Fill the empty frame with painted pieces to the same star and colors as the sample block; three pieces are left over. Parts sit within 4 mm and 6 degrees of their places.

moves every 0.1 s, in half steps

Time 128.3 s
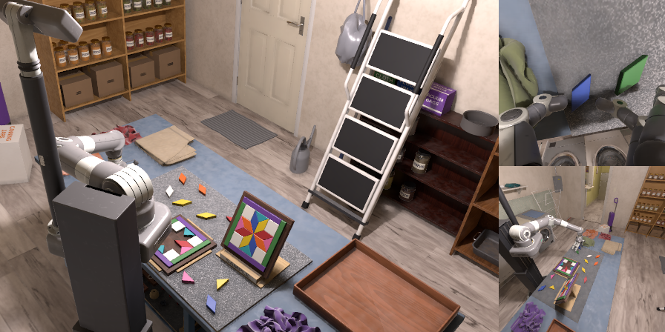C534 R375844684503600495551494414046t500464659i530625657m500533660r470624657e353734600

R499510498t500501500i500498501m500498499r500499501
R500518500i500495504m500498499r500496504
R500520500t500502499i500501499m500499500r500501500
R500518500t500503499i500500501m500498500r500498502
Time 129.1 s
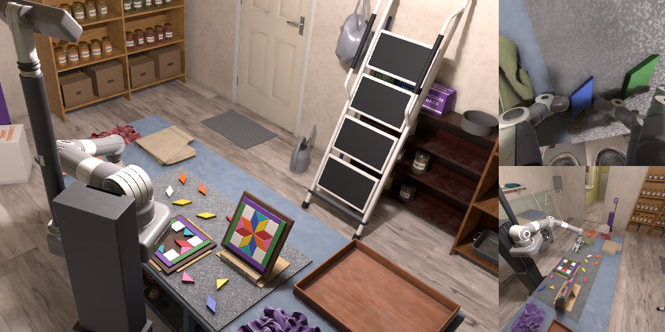C534 R375849684503600495551494414039t500467658i530625657m500530660r470623659e355737600

Rr500503497
hold
Rt500504500m500496500r500502498
Rt500505500m500495500
Rm500495500
Rt500504500m500495500
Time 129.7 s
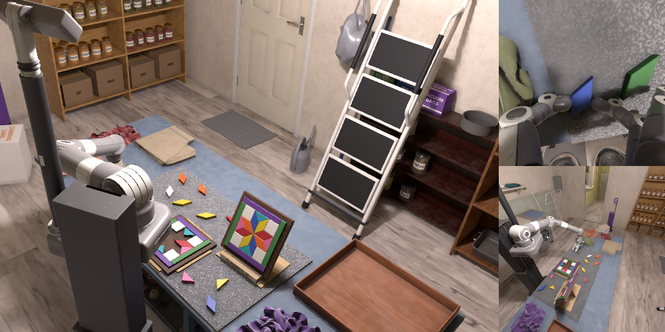C534 R375849684503600495551494414032t500471658i530625657m500526660r470622660e355737600

Rm500495500
Rt500503500m500495500
Rt500499499m500499499
Rt500500499i500497503m500497498r500500499
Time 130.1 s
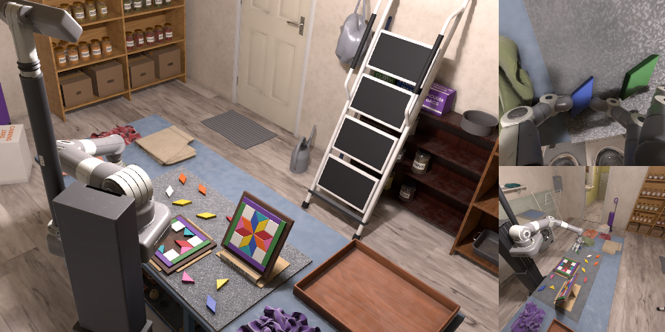C534 R375849684503600495551494414027t500473658i530625657m500523660r470622660e355737600

Ri500495504r500498502
Rt500502499i500494505m500496499r500498502
R500496500i500495504r500499501
R500490500i500494505
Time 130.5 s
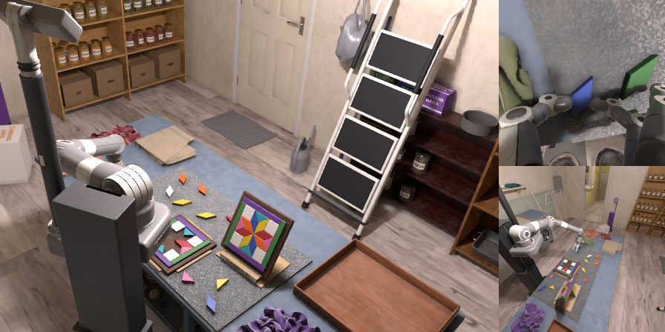C534 R375848684503600495551494414027t500472658i530618662m500522660r470618663e354737600

R500480500i500494504r500499501
R500464500i500496503
R504452498500498500500e488474494
R520460486500492500500i500497502e486474489
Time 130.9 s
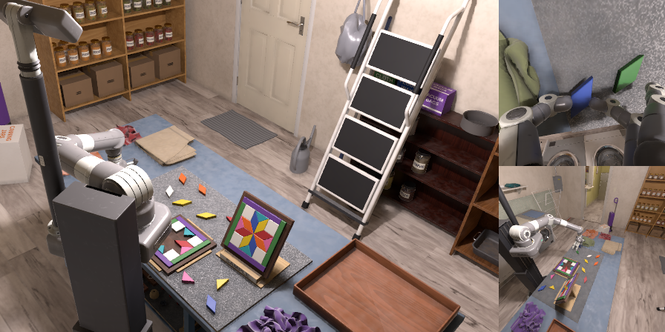C534 R376840683503600495552494415027t500472658i530613666m500522660r470617663e352732599

R539474470500486500500i500498501e485472487
R562482454500478500500e484466485
R580484440499470498500i500499500r500499500e484458485
R588486433497466499500e492456493
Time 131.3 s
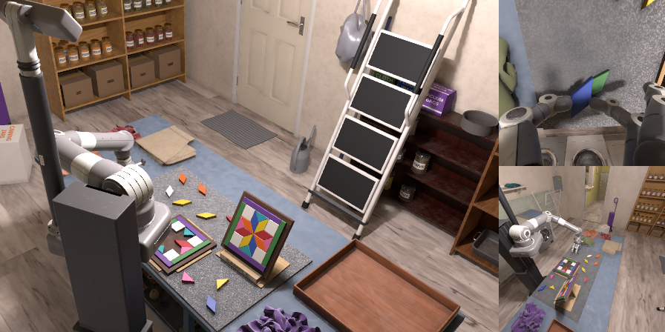C534 R388836674504600496565495424027t500472658i530611667m500522660r470617664e349724596

R588488433497466499500e497462499
R590492434499466498500r500495503e500468500
R590496433499466498500e504472505
R588494433497468499500e511472513
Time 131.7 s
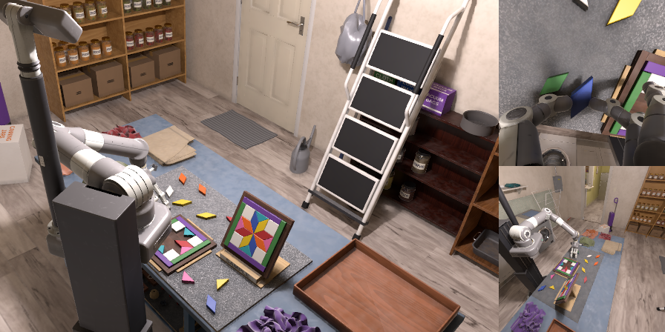C534 R411834657505600497585494447027t500472658i530610668m500522660r470612667e349716596

R588500433497468499500e519478522
R590504434500466500500e524482526
R590506433500466500500e527492529
R589506435499466498500
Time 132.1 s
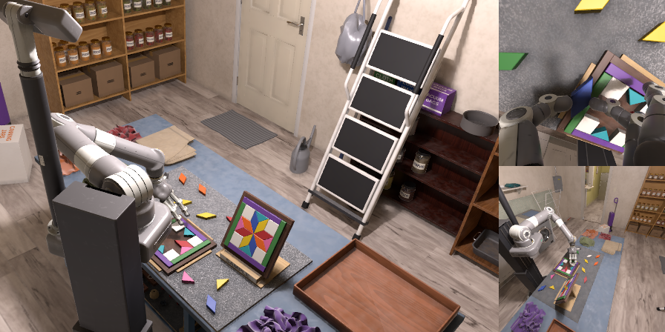C534 R431835642505600499596495471027t500472658i530610668m500522660r470611667e354712602

R589512435497468499500
R585514437499468498500e541512540
R577516443499470498500e537520535
R555518458500480500500e532522529
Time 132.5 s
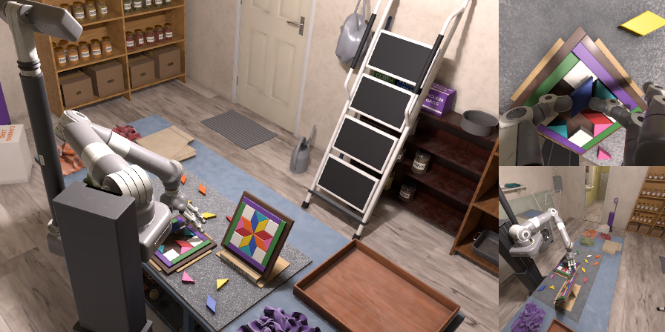C534 R448839629506600500600494494027t500472658i530610667m500522660r470611667e363713611

R533520475500488500500e519524517
R516514488
hold
hold
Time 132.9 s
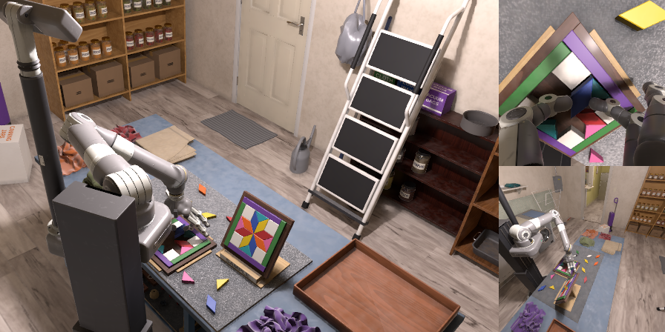C534 R451841626506600500600494498027t500472658i530610667m500522660r470611667e366717613

hold
R497500499
R497502499t500502500i500501500
R497502499r500501500
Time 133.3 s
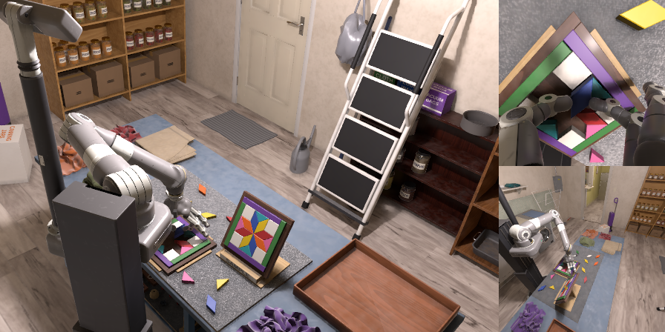C534 R451841626506600500600494498027t500472658i530611667m500522660r470611667e366717613

R497504499t500501500i500502499
R500506500r500502499
R500508500i500502499m500498498
R502510499i500502499r500502499
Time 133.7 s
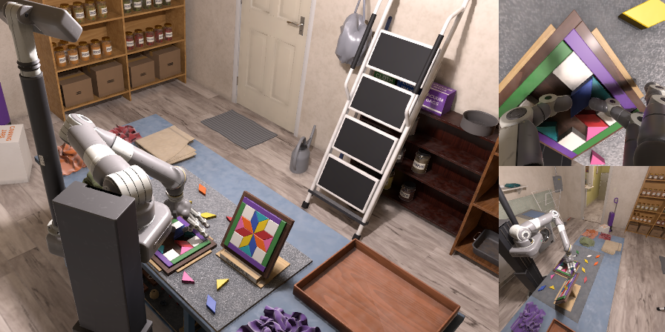C534 R450843626506600500600494498027t500472658i530614666m500522660r470613666e366718613

R502510499m500498499
R504510503i500501499r500501499
R504510505i500502499r500503497
Rt500502499i500501499
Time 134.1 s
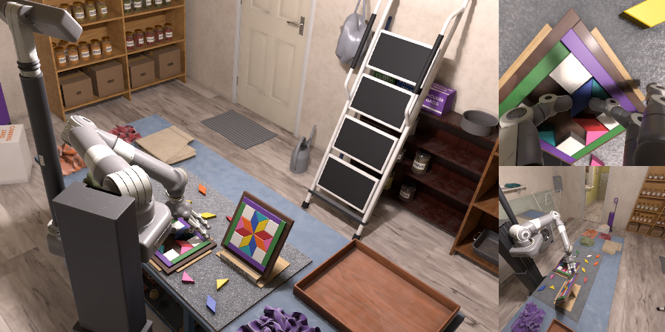C534 R451845627506600500600494498027t500472658i530616665m500522660r470615664e367720614

R500502500r500500499
Ri500501499r500499501
Ri500500499
hold
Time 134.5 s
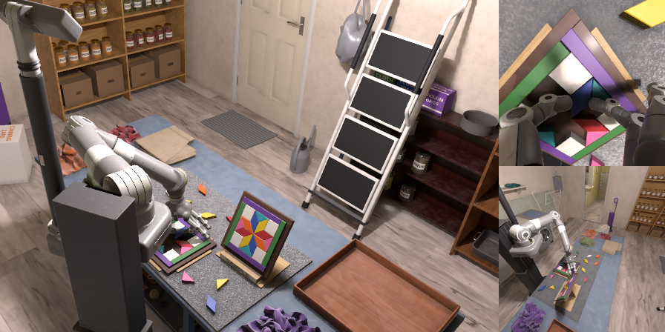C534 R451845627506600500600494498027t500472658i530615664m500522660r470616664e367720614

hold
R500498500t500501500i500501500m500499500
Rt500499500m500499500
R500496500t500498500m500502500
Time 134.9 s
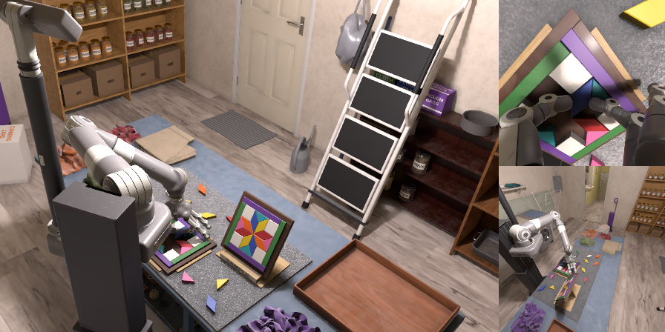C534 R451845627506600500600494498027t500472658i530616664m500522660r470615665e367720613

R500492500t500497500m500503500
R500484500t500493500i500502498m500509500r500503498
R500478504t500493500i500505496m500510500r500506495
R504476522i500507494r500507494
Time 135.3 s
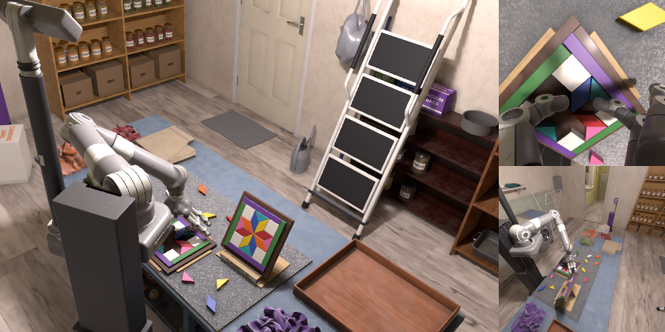C534 R451841628506600500600494498042t500466658i530619662m500531660r470619662e366717613

R511478546i500506495
R517480576t500499500r500504497e520494515
R522484601i500502498r500502498e527504520
R523488609500498500500i500502499e536510525
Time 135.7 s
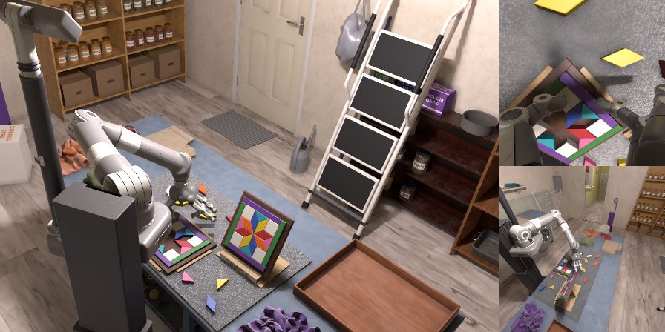C534 R455837646506600500600494498046t500464658i530623658m500533660r470624658e371716617

R522490609r500501499e542514527
R522492607
R522496609
R522502607500498500500e555532527
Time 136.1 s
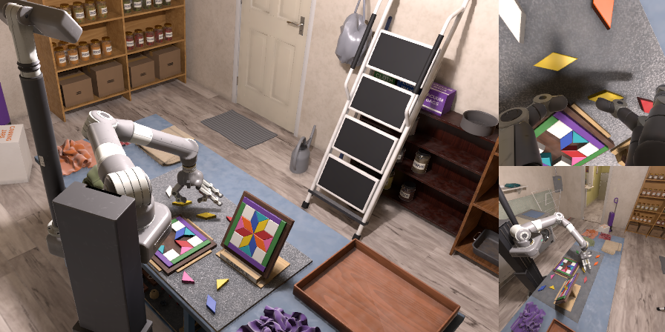C534 R460836668506600499600494499046t500464658i530625657m500533660r470625657e382719623

R522504609e559534525
R523508609e564540522
R522510607504498500500
R521514599
